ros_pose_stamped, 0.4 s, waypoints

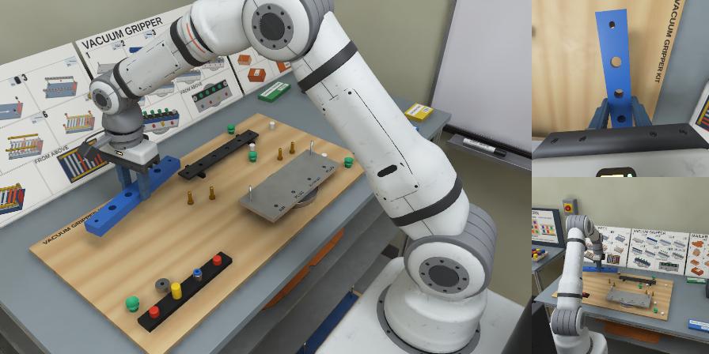R 642 129 78, 0 0 -100, 98 20 0, 36. Base. Camera -35 549 680, 50 -62 -60, -78 -63 1
pose: {position: {x: 0.6422, y: 0.1292, z: 0.0781}, orientation: {x: 0.633, y: 0.774, z: 0.001, w: 0.001}}
gripper: {position: 0.0357}
base: {forward: 0.0000, left: 0.0000, turn_left: 0.000}

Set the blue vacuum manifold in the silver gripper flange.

pose: {position: {x: 0.5518, y: -0.0087, z: 0.1114}, orientation: {x: 0.670, y: 0.743, z: 0.001, w: 0.000}}
gripper: {position: 0.0000}
base: {forward: -0.0003, left: 0.0000, turn_left: 0.000}
